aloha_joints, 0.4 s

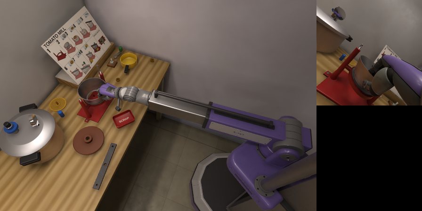R joints -38 89 252 -10 -22 9, 782 574 142, 42 26 -87, 71 51 49, 9, tips 16 36 121, 20 61 122, 5 58 123, -12 59 119, -26 61 108. Torso joints 600. Base. Camera 66 675 1069, 45 -31 -84, -54 -84 2
[-0.665, 1.548, 0.252, -0.173, -0.389, 0.155, 0.09, 0.016, 0.036, 0.121, 0.020, 0.061, 0.122, 0.005, 0.058, 0.123, -0.012, 0.059, 0.119, -0.026, 0.061, 0.108, 0.600, 0.000, 0.000, 0.000]

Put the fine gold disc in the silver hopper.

[-0.665, 1.548, 0.252, -0.173, -0.388, 0.155, 0.27, 0.015, 0.028, 0.122, 0.020, 0.067, 0.123, 0.004, 0.067, 0.123, -0.012, 0.068, 0.119, -0.027, 0.070, 0.108, 0.600, 0.000, 0.000, 0.000]
